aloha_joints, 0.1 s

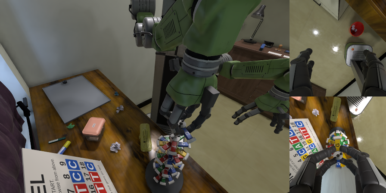R joints -26 55 39 24 106 164 6, 611 63 325, 0 0 -100, -58 82 0, 5, tips 19 -10 145, 18 11 145, -18 12 145, -18 -10 145. L joints 35 -36 85 70 105 164 161, 358 390 156, 0 0 -100, 0 -100 0, 126, tips 18 74 147, 18 -74 147, -18 -74 147, -18 74 147. Torso joints 690. Base. Camera 840 27 579, -76 -19 -63, -27 96 3
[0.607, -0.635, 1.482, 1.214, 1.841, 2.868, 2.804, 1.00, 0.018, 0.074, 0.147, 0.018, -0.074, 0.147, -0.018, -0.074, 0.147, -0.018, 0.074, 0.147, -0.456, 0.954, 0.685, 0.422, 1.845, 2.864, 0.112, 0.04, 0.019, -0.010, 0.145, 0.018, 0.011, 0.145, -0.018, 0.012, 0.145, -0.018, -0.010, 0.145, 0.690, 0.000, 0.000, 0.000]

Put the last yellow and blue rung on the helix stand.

[0.606, -0.635, 1.483, 1.214, 1.840, 2.868, 2.804, 1.00, 0.018, 0.074, 0.147, 0.018, -0.074, 0.147, -0.018, -0.074, 0.147, -0.018, 0.074, 0.147, -0.452, 0.946, 0.700, 0.415, 1.839, 2.870, 0.111, 0.00, 0.018, 0.012, 0.132, 0.018, -0.021, 0.125, -0.018, -0.021, 0.125, -0.018, 0.023, 0.125, 0.690, 0.000, 0.000, 0.000]
